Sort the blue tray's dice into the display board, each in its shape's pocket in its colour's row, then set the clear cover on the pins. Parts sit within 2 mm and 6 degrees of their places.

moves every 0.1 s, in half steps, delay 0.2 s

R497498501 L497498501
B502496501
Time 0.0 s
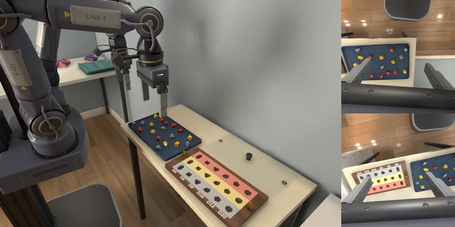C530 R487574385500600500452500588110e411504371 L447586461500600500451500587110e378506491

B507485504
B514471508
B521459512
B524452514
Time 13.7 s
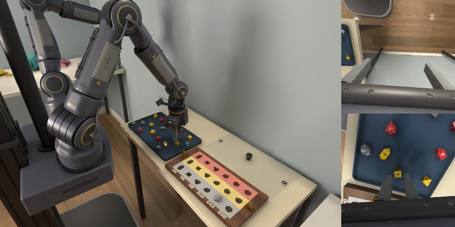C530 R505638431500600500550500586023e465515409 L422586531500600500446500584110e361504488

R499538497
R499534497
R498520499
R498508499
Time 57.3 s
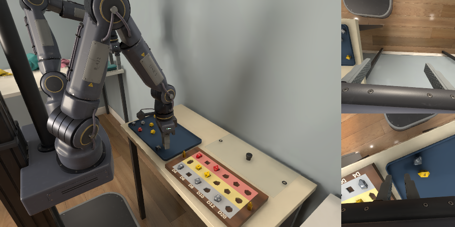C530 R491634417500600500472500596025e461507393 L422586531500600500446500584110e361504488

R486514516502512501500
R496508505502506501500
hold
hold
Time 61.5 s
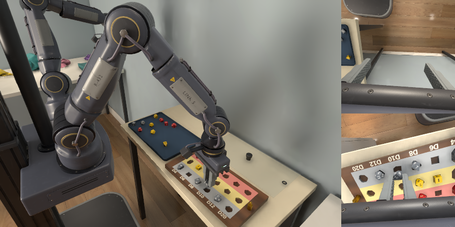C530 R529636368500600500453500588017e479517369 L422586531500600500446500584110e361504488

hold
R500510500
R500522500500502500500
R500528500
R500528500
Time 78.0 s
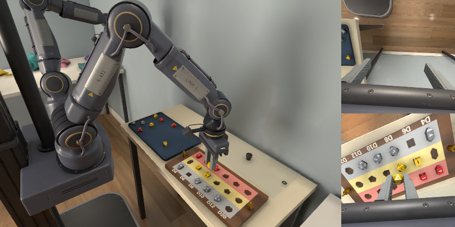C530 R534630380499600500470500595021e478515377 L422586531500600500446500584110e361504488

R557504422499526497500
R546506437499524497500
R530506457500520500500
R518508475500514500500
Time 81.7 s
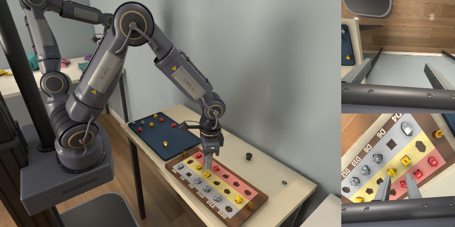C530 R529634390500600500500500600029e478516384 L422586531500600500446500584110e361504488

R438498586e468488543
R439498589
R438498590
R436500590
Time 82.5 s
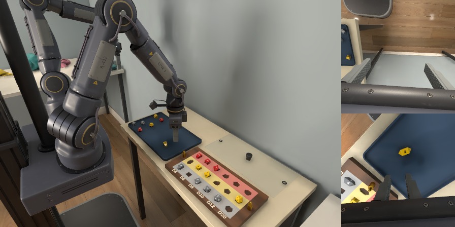C530 R501634430500600500501500600029e463512404 L422586531500600500446500584110e361504488

R436500590
R437500588
R436500590
R440504585
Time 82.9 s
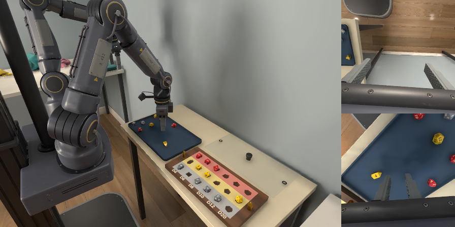C530 R488634449500600500501500600029e454513415 L422586531500600500446500584110e361504488

R448510573
R460514556
R476514535
R486514518
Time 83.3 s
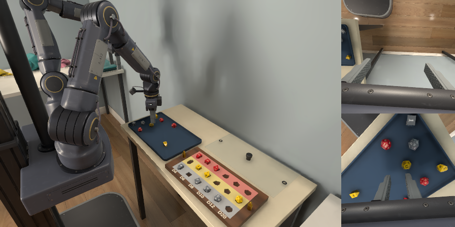C530 R476635467500600499501501600029e446516425 L421586531500600500446500584110e361504488

R496508505
hold
hold
R499498497500502500500
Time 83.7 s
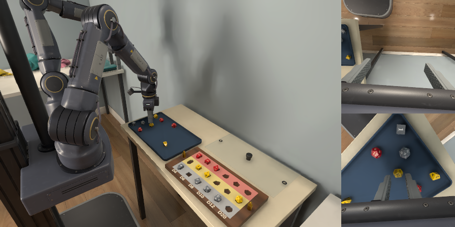C530 R473638471500600500501500600029e444519429 L421586531500600500446500584110e361504488

hold
hold
R501520498500498500500
R501538498
R501536498500498500500
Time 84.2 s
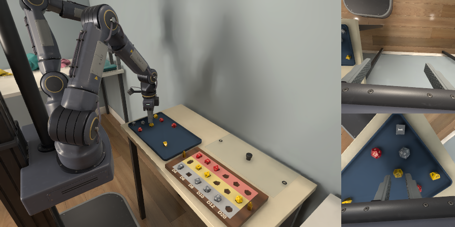C530 R473638471500600500502500600029e444519430 L421586531500600500446500584110e361504488

R499518497
R499508497
hold
hold
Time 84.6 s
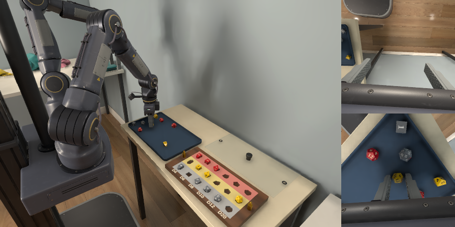C530 R473645471500600500501500600029e446523433 L422586531500600500446500584110e361504488

R499498497500500500471
hold
hold
hold
hold
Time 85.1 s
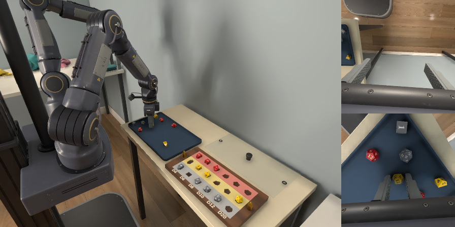C530 R473645471500600499501501600029e446523433 L421586531500600500446500584110e361504488

hold
R501496498
R501484498
R499472497
R501458492
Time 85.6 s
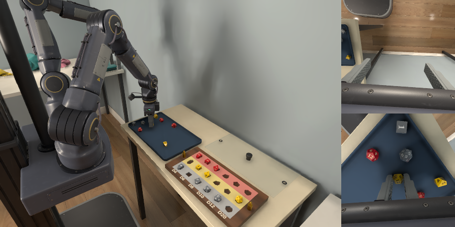C530 R473644471500600499501501600022e446523433 L421586531500600500446500584110e361504488

R507450484500502500500
R521454468500506500500
R537462446500506500500
R549478425500506500500e521476457
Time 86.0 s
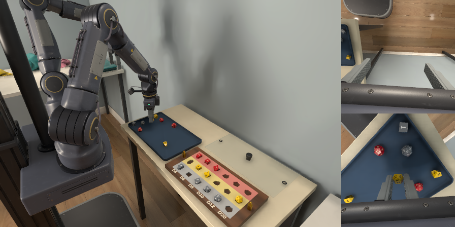C530 R474637469500600500501500600022e444518428 L421586531500600500446500584110e361504488

R557492412500506500500e530482458
R561498407500506500500
R561500407500506500500
R562500405500506500500
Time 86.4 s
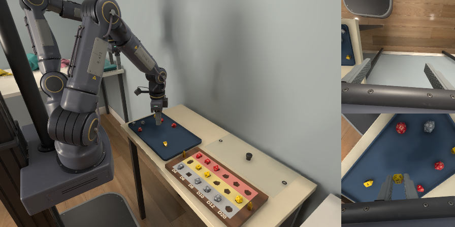C530 R486632453500600500506500600022e449513419 L421586531500600500446500584110e361504488

R562498405500506500500
R561498407498508499500
R559500408498508499500
R559500408501506498500
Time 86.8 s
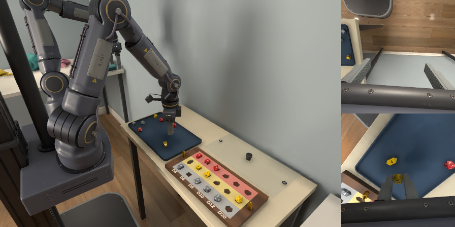C530 R499632432499600500511500599022e458511408 L422586531500600500446500584110e361504488

R560498409501506498500
R560498409498506499500
R560500409498506499500
R561498407500506500500
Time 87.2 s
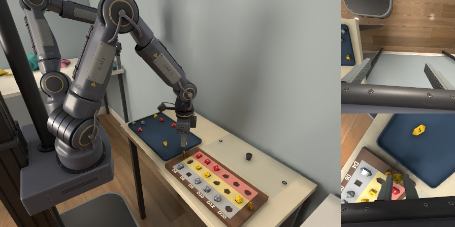C530 R513632412500600500516500599022e466511398 L422586531500600500446500584110e361504488

R560498409500506500500
R561500407500506500500
R560500409500506500500
R560500409499506497500
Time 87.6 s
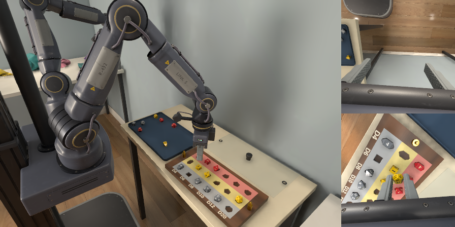C530 R527632393500600500521500598022e474514389 L422586531500600500446500584110e361504488

R558504410499506497500
R550510422500506500500
R539514441500506500500
R523514462
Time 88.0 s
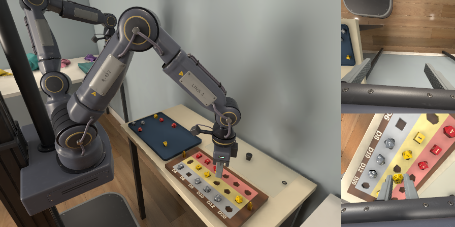C530 R540633373500600500525500597022e482519381 L422586531500600500446500584110e361504488

R512512479
R503506493500502500500
hold
hold
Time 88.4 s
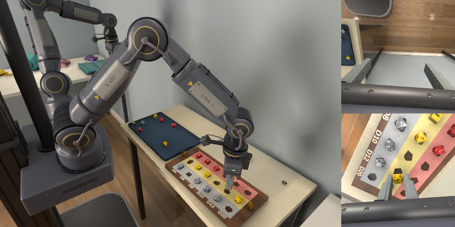C530 R545636366499600500527500596022e488524378 L422586531500600500446500584110e361504488

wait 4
R497498501
hold
hold
hold
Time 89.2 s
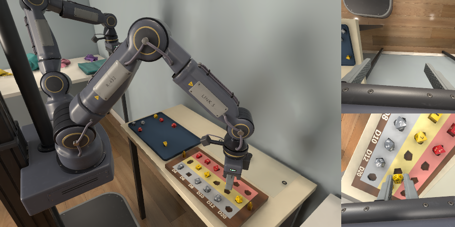C530 R545636366499600500528500596022e488524378 L422586531500600500446500584110e361504488

R498510499
R496522498
R498530499
R498528499
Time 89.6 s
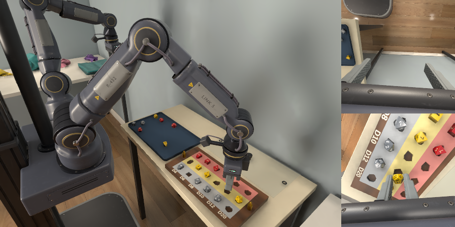C530 R545637366499600500528500596022e489525378 L422586531500600500446500584110e361504488

R498518499
R498508499499500497510
R498502499501500498508
R498500499500500500500
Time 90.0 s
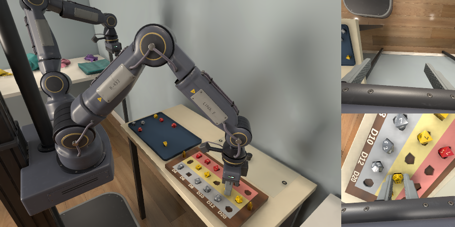C530 R545642366499600500528500596022e491528378 L422586531500600500446500584110e361504488

hold
R497496501
R498482499
R497468501e486486507
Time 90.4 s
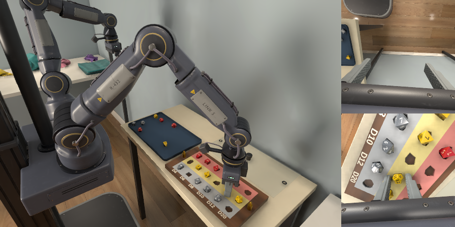C530 R545643366500600500528500596030e491528378 L422586531500600500446500584110e361504488

R496458505e481480509
R492456512500498500500
R482470529500496500500
R472490553500496500500
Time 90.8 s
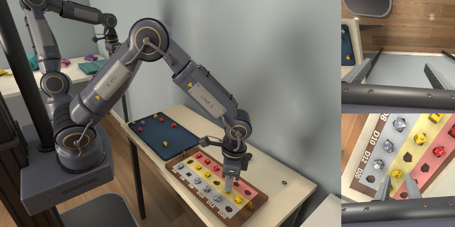C530 R544636367500600500528500596030e488525379 L422586531500600500446500584110e361504488

R462498575500496500500
R455498587500494500500
R451498590
R451498590500496500500
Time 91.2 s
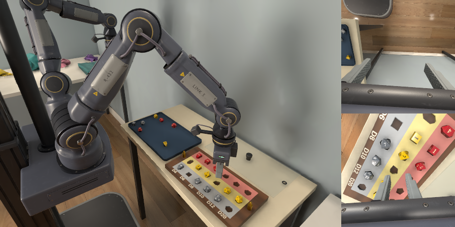C530 R538634380500600500524500597030e483520383 L422586531500600500446500584110e361504488

R452500593500494500500
R453500591
R453498591502496501500
R451498590502494501500
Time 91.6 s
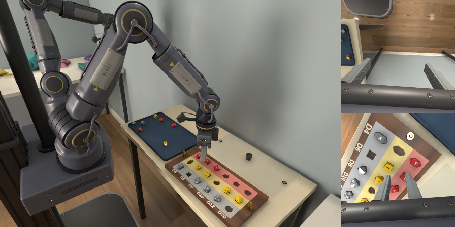C530 R527634400500600499521501598030e477516392 L422586531500600500446500584110e361504488

R452500593
R452500593500496500500
R454498589500494500500
R451498590
